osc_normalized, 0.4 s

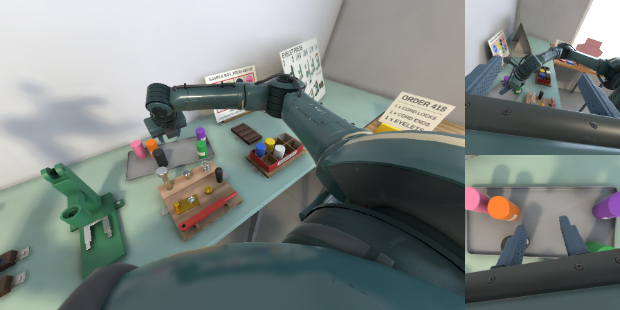R 601 -138 106, 50 -5 -87, -4 -100 4, 48. L 501 149 431, -2 -100 -7, -100 2 7, 110. Base. Head -36 45. Camera 95 -48 467, 57 -42 -70, -59 -81 0

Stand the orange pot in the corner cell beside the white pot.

[0.281, 0.340, -0.028, 0.049, 0.106, 0.302, 0.13, 0.000, 0.000, 0.000, 0.000, 0.000, 0.000, -1.00, 0.000, 0.000, 0.000, 0.000, 0.000]
